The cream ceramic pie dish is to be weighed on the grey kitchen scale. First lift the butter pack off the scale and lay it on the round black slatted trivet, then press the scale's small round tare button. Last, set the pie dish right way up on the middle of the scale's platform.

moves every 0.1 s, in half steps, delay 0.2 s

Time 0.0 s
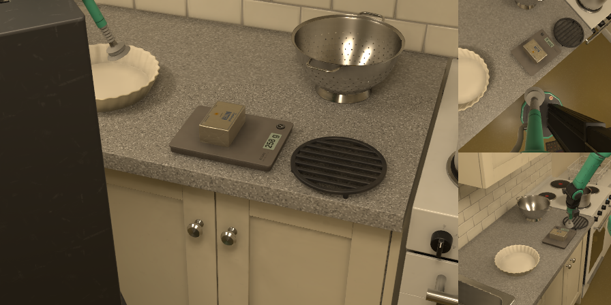C535 R450658549538592506554484418040e416529502

hold
R507504503500502502500
R515510505503506504500
R528520509506514509500
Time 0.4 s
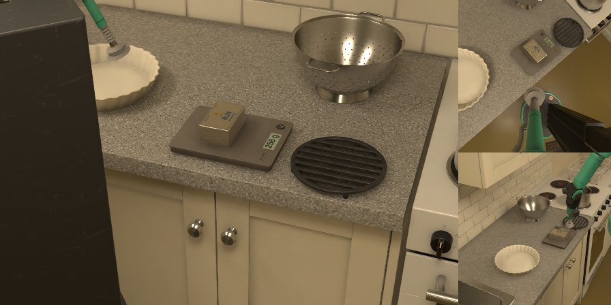C535 R450658549537593506554484418040e416529502

R541530513507522515500
R552536517507526517500
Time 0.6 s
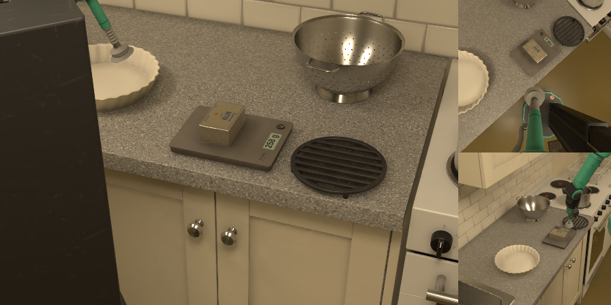C535 R452660550536593506552486416040e417529503

R557540520510526519500
R559542520510528519500
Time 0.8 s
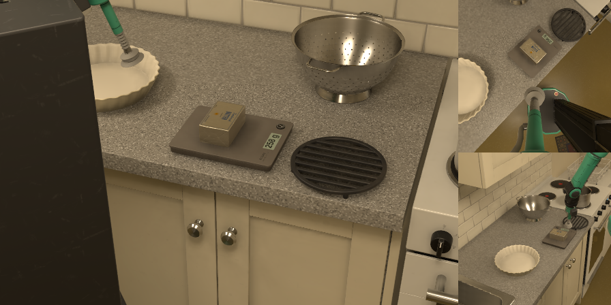C535 R457663551530595506545491411040e421531506

R559542520510528519500
R563544521514528518500
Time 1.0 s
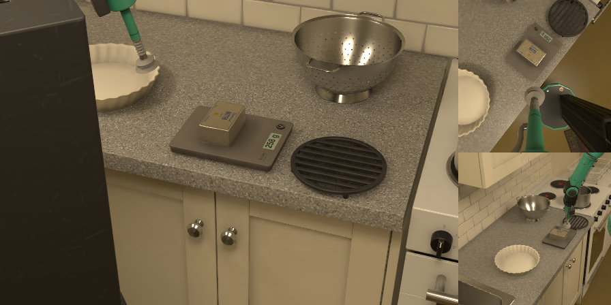C535 R464668553524597506536497407040e427533511

R567548522517528513500
R567548522521524504500
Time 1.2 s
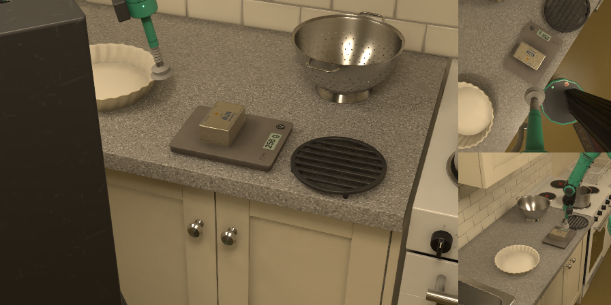C535 R470673556517598507526503403040e434537515

R563546523525518493500
R554540518526514485500
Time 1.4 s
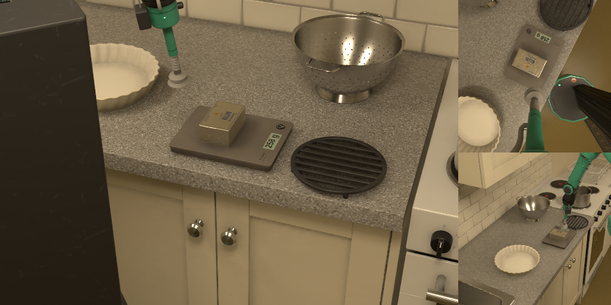C535 R478679558514598512515510402040e442542517

R543534512525510481500
R532522508519506482500
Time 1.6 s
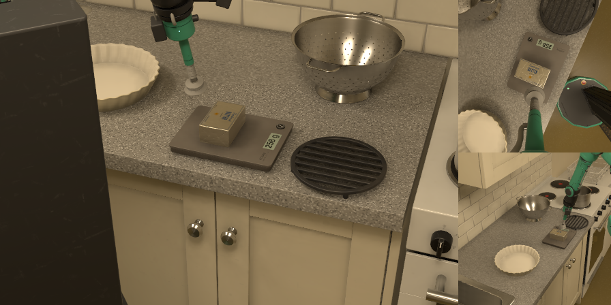C535 R485684560518596520509519402040e447546519

R523514504512502488500
R511506504507500493500
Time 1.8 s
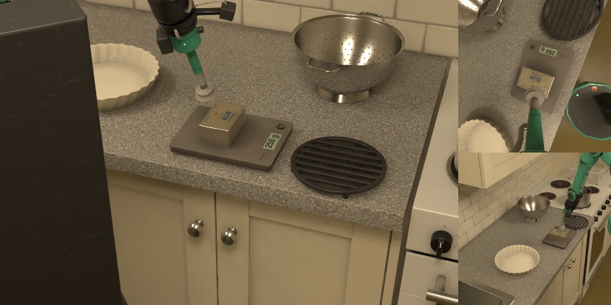C535 R489687562525593527508526404040e450550519

R502502502504500497500
hold
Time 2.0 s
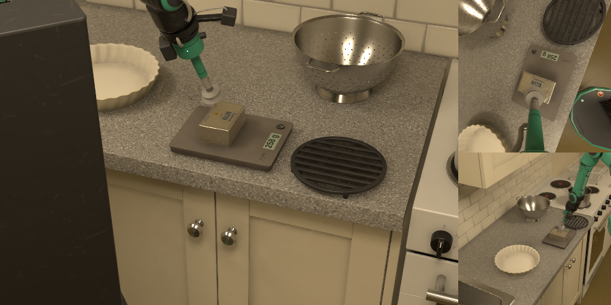C535 R491688562528591530508529405040e451552520

hold
hold
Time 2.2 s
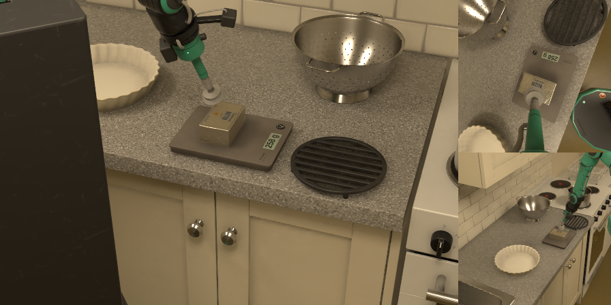C535 R491688562529591531508530405040e452552520

hold
R502514502
R507528507498502502500
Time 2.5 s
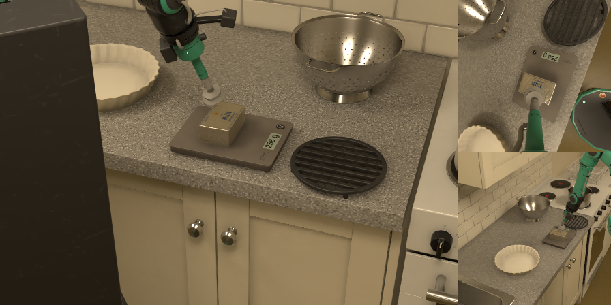C535 R491688562529591531508530405040e452552520

R510544512495502505500
R515552515495500505500
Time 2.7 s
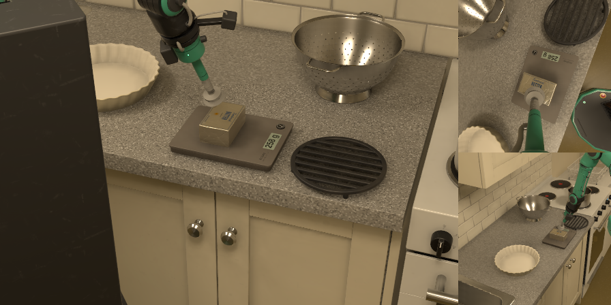C535 R492690562529591531508530405040e452553520

R515548514496500503500
R513536514
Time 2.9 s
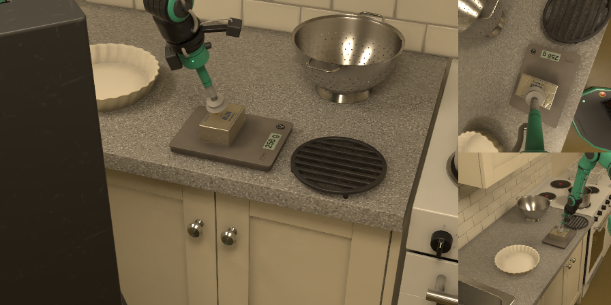C535 R493695564527592529507528404040e454557523

R510528512
R508522509
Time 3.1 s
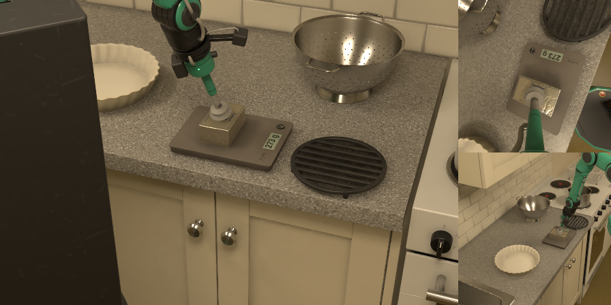C535 R495700565526592528507527404040e457562525

R503514504
hold
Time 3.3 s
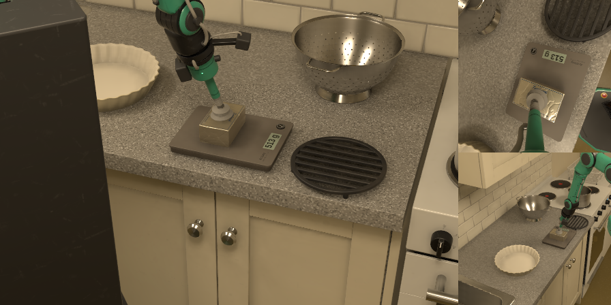C535 R497703567526592528507527404040e458566526

hold
R498502498500500500460
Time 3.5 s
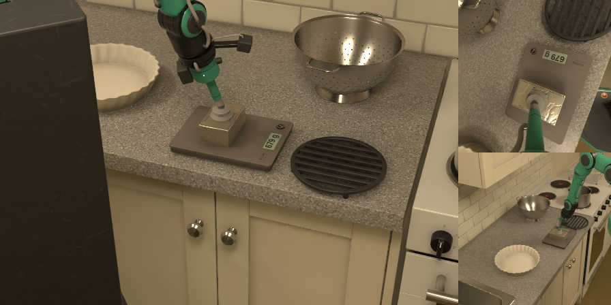C535 R497704568526592528507527404040e458567527

hold
hold
